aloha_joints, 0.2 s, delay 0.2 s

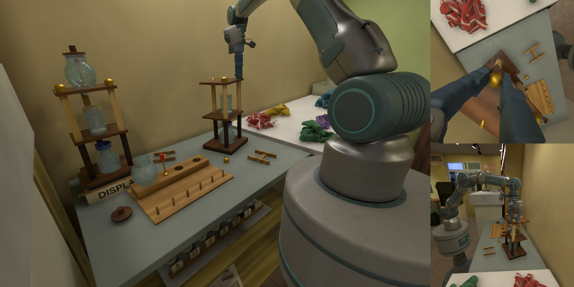R joints 1 39 61 -1 80 -72, 692 -14 356, -1 -1 -100, -95 33 1, 25. Torso joints 197. Base. Camera -227 411 453, 87 -27 -41, -32 -95 -6
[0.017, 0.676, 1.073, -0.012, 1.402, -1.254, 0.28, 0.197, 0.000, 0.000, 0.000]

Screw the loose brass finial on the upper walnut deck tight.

[0.012, 0.683, 1.060, -0.010, 1.403, -0.814, 0.24, 0.197, 0.000, 0.000, 0.000]
